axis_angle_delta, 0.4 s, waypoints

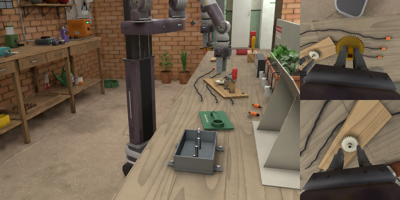R 535 -102 97, -1 0 -100, -1 100 0, 40. L 339 88 201, 0 -1 -100, -14 99 -1, 23. Base. Camera 1198 -1507 416, -61 73 -30, 77 63 -4

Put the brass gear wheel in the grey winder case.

right position: 0.3 -0.1 -4.7; rotation: 0.02 0.87 -0.49 0.3
left position: 0.0 0.0 0.1; gripper: 1.3
